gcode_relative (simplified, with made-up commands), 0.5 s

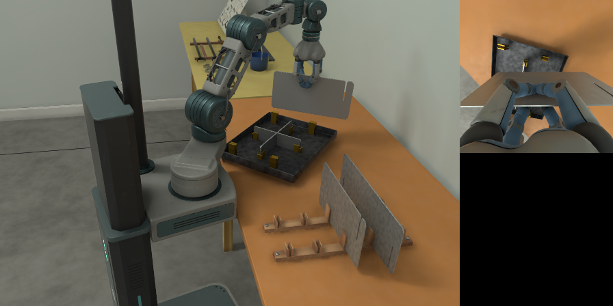R 584 232 239, 0 0 -100, 3 -100 0, 2, tips 0 -10 156, 10 0 157, 0 11 156, -10 0 157. Base. Camera -308 -1031 850, 36 78 -51, 91 -42 1

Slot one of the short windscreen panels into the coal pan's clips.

G91 G1 X7.2 Y62.2 Z-26.9 A0.2 B0.0 C-12.8 S0.0
